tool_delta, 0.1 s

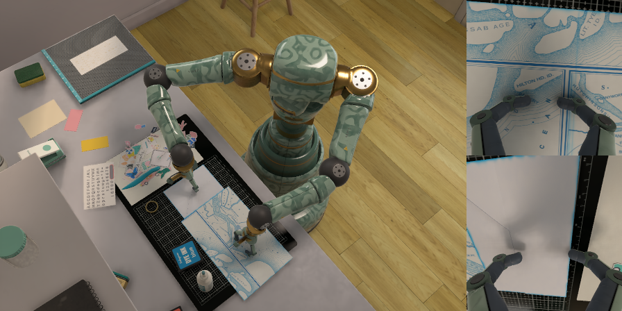R -138 1351 649, 5 100 -5, -64 7 77, 46, tips 0 -28 85, 0 29 86. L 31 1359 436, -27 94 -22, -63 0 78, 25, tips 0 18 84, 0 -18 84. Camera 1364, 0 87 49, 100 0 0

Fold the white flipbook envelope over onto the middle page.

R500496488500500500498t500500500i500498499 L498502503500500500502t500502501i500500503
